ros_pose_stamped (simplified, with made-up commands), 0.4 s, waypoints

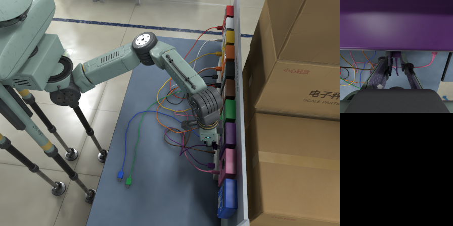R 806 -145 185, 17 0 -99, 2 -100 0, 19. Base. Camera 718 -568 975, -7 56 -82, 99 13 0
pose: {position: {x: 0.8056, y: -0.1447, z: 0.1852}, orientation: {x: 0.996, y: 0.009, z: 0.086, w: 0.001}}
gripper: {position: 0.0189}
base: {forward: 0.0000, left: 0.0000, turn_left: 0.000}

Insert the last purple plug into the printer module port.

pose: {position: {x: 0.8159, y: -0.1429, z: 0.1841}, orientation: {x: 0.995, y: 0.009, z: 0.095, w: -0.001}}
gripper: {position: 0.0000}
base: {forward: -0.0001, left: 0.0000, turn_left: 0.000}
